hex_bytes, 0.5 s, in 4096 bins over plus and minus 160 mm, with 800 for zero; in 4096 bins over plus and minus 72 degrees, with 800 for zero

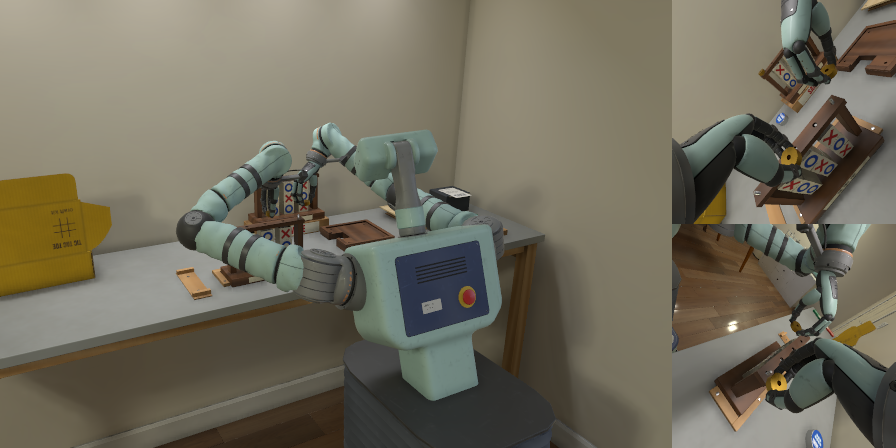R -82 524 1651, 0 100 0, -74 0 -67, 19, tips 12 22 104, 18 54 106, 3 53 105. L -175 523 1540, 0 100 0, 38 0 -93, 19, tips 12 -24 105, 18 -56 106, 3 -54 105. Base. Camera 1526, 1 34 94, 100 -2 0

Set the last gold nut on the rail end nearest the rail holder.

8329798B67FC805767F248008008008008008008008008005AF839764800807761F21800800800800800800800800800800800800
